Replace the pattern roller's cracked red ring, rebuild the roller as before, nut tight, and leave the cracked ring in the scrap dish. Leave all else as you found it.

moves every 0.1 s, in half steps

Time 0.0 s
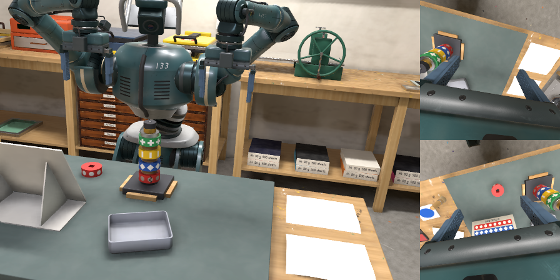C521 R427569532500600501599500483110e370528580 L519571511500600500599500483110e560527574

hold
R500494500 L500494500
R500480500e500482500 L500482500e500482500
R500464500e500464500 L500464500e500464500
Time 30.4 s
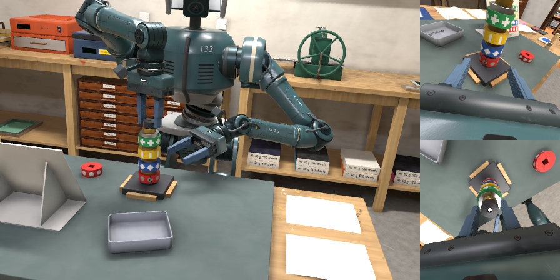C521 R473586501500600500422500563039e425528559 L489613512421526444442500582072e600613572

R500500500500624500500
R499500501500622500500
R499500501500614500500
R500502500500572500500
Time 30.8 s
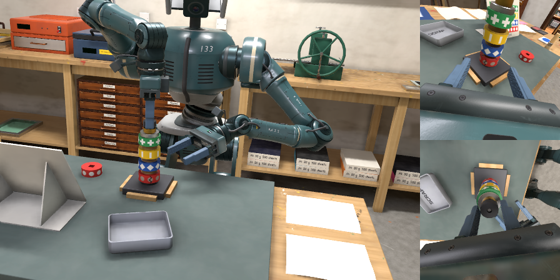C521 R473587501500600500498500600039e427525560 L489614512421526444442500582072e600613572

R501500499500530500500
R500500500
hold
R500500500500494500460
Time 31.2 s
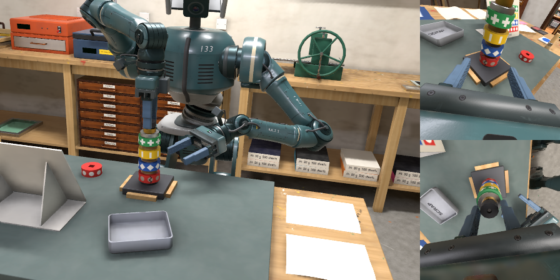C521 R473587501500600500511500599039e428524561 L489614512421526444442500582072e600613572

R500500500500474500500
R500500500500446500500e496504499
R500500503500414500500
R501500501500390500500
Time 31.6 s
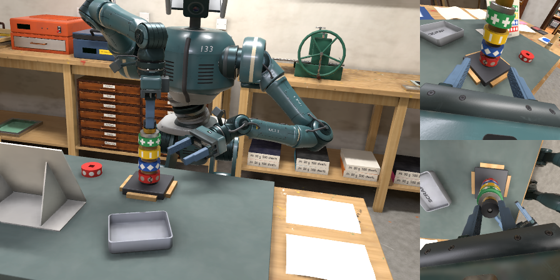C521 R473586501500600500475500597032e427525560 L489614512421526444442500582072e600613572

R501500501501378501500
R501500501501374501500
R501500501501376501500
R500500503501376501500
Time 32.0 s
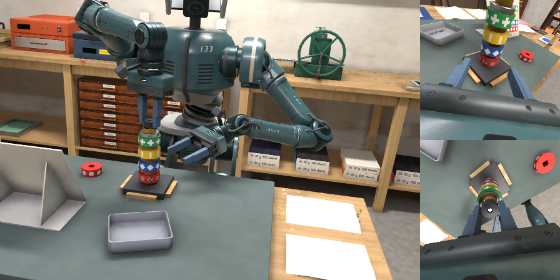C521 R473586501500600499409500542032e424530558 L489614512421526444442500582072e600613572

R500500503501374501500
R501500501501376501500e496512496
R501500501501378501500
R501500501501376501500
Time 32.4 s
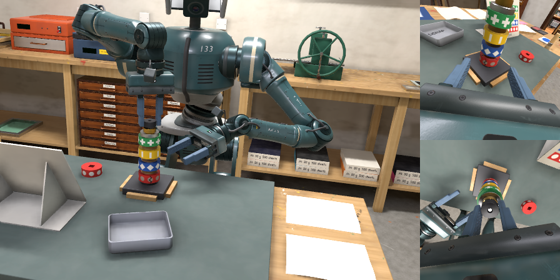C521 R473586501501600500411500455032e422533557 L489613512421526444442500582072e600613572

R500500500500376503500
R500500500500376503500
R500500500500376503500
R500500500499376501500
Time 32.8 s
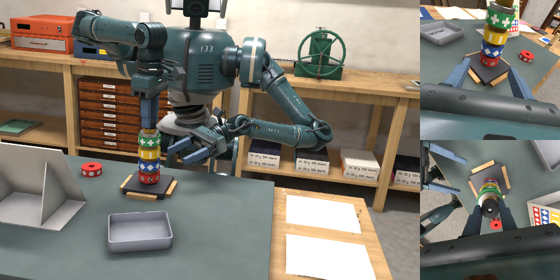C521 R473586501500600500480500402032e422537556 L489614512421526444442500582072e600613572

R500500500500378500500
R500500500500376500500
R500498500500376500500
R500498500500376500500e499504499
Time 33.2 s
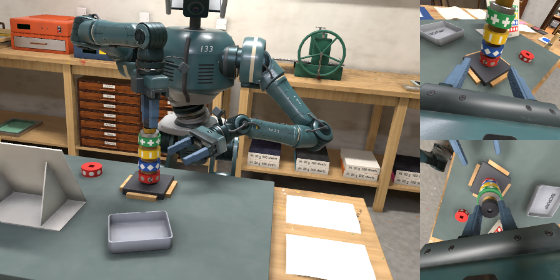C521 R473586501500600500555500416032e421540555 L489614512421526444442500582072e600613572

R500498500499376501500
R500498500499376501500
R500498500501374501500
R500498500501384501500
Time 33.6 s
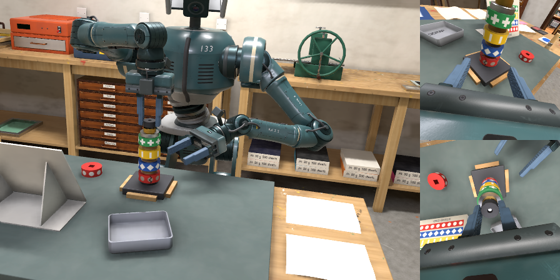C521 R473586501500600500600500502032e421542554 L489614512421526444442500582072e600612572

R500498500499426501500
hold
hold
hold
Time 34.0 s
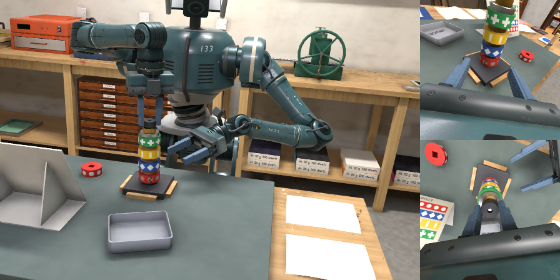C521 R473586501501600500594499534031e420543554 L489614512421526444442500582072e600612572

R500498500500528500510
R500498500500558500507
R500500500500590500500
R500498500500610500500
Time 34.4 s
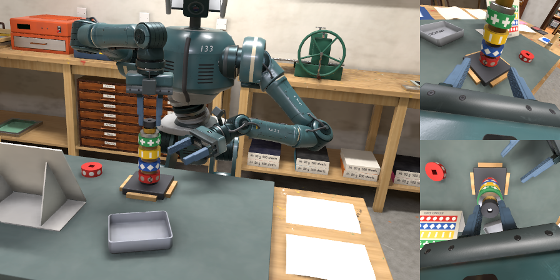C521 R473586501501600500600499507031e420542554 L489614512421526444442500582072e600612572

R500498500500622500500e504484504
R500498500500622500500
R500500500500622500500
R500502500500624500500
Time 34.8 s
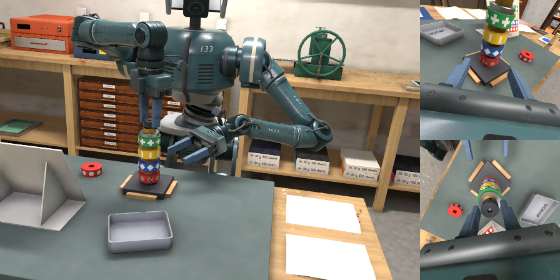C521 R473586501500600500561500421038e421539555 L489614512421526444442500582072e600613572

R500502500499624499500
R500500500499622499500e502482507
R499500501499624499500
R500500500500622500500
